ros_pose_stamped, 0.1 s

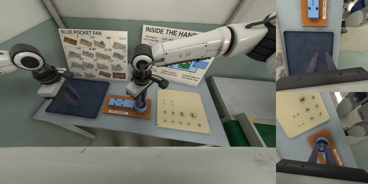R 376 -14 69, -1 -1 -100, -75 66 0, 25. L 382 325 70, 0 0 -100, -100 -3 0, 29. Base. Head 0 55. Camera 142 0 492, 57 0 -82, 0 -100 0
right_pose: {position: {x: 0.3761, y: -0.0144, z: 0.0694}, orientation: {x: 0.410, y: -0.912, z: 0.001, w: 0.006}}
right_gripper: {position: 0.0251}
left_pose: {position: {x: 0.3817, y: 0.3252, z: 0.0698}, orientation: {x: 0.719, y: -0.695, z: -0.001, w: 0.001}}
left_gripper: {position: 0.0286}
base: {forward: 0.0000, left: 0.0000, turn_left: 0.000}
head: {pan: 0.000, tilt: 0.960}

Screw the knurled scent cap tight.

right_pose: {position: {x: 0.3779, y: -0.0144, z: 0.0684}, orientation: {x: 0.169, y: -0.986, z: 0.002, w: 0.001}}
right_gripper: {position: 0.0159}
left_pose: {position: {x: 0.3815, y: 0.3253, z: 0.0691}, orientation: {x: 0.719, y: -0.695, z: -0.002, w: 0.001}}
